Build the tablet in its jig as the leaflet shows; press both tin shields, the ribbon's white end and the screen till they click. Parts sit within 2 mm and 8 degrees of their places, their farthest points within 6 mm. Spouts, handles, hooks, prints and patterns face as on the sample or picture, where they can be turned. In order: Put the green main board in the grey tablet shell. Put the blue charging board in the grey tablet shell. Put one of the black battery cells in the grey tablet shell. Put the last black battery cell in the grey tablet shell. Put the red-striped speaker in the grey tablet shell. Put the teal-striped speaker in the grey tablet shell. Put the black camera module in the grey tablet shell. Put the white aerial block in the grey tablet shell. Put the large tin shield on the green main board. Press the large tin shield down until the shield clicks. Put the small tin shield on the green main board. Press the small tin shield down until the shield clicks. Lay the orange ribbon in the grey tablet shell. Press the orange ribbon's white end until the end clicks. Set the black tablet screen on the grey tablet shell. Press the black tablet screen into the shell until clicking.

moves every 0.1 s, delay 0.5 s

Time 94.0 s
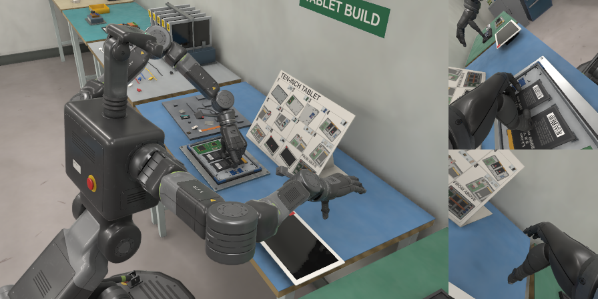C533 R582694482537591520572458555096t515488623i521606624m504606625r487607622l472604602e503641397 L505716559493600496454500589030t517484607i516422608m506455565r490458558l478459553e442620602

L498498500t499502502m500500506r500503504e499501502
L498497500m500500505r500502504l501501504e498504505
L499496500m500501504r500501504l501501503
L499496500r500499503l501501503
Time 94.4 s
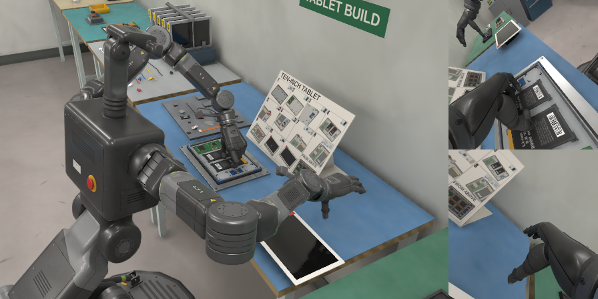C533 R582694482537591520572458555096t515488623i521606624m504606625r487607622l472604602e503641397 L505716559493600496454500589032t517485607i516421609m506455565r490458558l478459553e442620602

Lr500500502
L499497500r500500502
hold
hold
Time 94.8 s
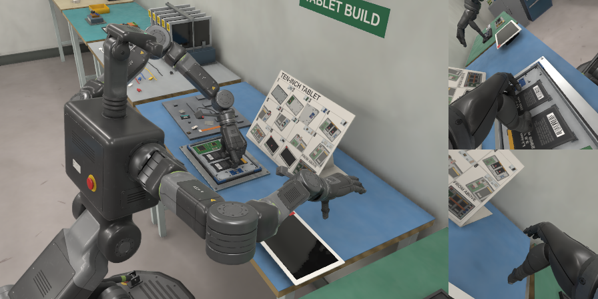C533 R582694482537591520572458555096t515488623i521606624m504606625r487607622l472604602e503641397 L505715559493600496454500589035t516487610i515420611m506456572r490460563l478460557e441621604

hold
L498496500t501495497i501505497e498503504
L498493500e496503506
L498489500
